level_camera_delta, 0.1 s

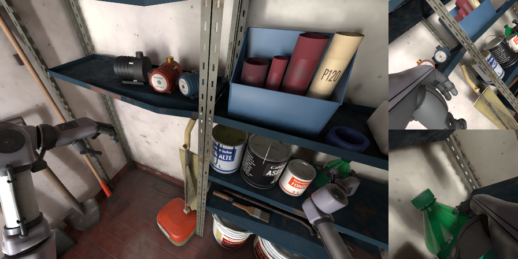R 598 598 439, 24 38 90, 97 -1 -26, 96, tips 15 -13 123, 26 105 124, 5 106 125, -16 106 122, -39 100 105. L -279 385 377, 24 92 32, -66 39 -64, 44, tips 15 -17 124, 23 -76 125, 5 -76 125, -11 -40 66, -27 -37 59. Base. Head -10 40. Camera 1518, 0 64 76, 100 0 0

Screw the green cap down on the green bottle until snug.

R500500500t501499500i500500500m500500500r500500500l500502498 L500500500500500500501t500500500i500500500m500501500r500500500l500500499 B500500500
